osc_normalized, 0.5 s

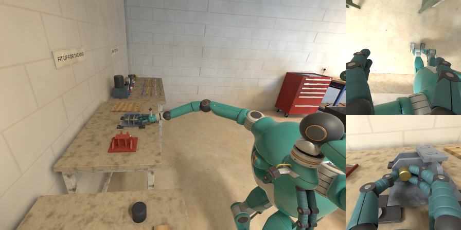R 816 -543 44, 98 -4 -17, -4 -100 -1, 18, tips 0 -17 145, 12 19 146, -12 18 146. L 335 307 224, 0 0 -100, 0 -100 0, 126, tips 0 75 145, 12 -74 147, -12 -74 147. Base. Camera 697 572 619, -12 -90 -43, -99 11 5

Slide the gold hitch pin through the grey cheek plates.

[-0.106, 0.000, 0.003, 0.000, 0.000, 0.000, 0.60, 0.000, -0.029, 0.001, 0.000, 0.028, 0.000, 0.000, 0.026, 0.002, 0.000, 0.000, 0.000, 0.000, 0.000, 0.000, -1.00, 0.000, 0.000, 0.000, 0.000, 0.000, 0.000, 0.000, 0.000, 0.000, 0.000, 0.000, 0.000]
